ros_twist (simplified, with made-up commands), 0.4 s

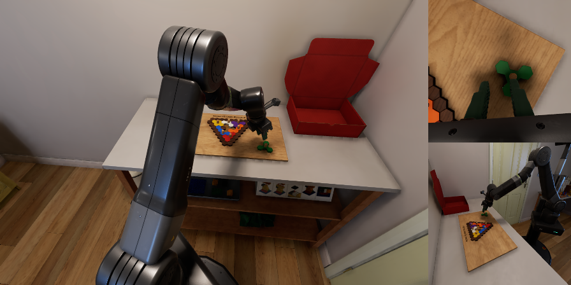R 215 -626 85, -9 -37 -93, -97 23 0, 28. Camera -109 -57 656, 53 -47 -71, -66 -75 0

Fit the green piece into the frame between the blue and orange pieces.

twist: {linear: {x: -0.051, y: 0.003, z: -0.037}, angular: {x: 0.00, y: -0.01, z: 0.22}}
gripper: {position: 0.028}
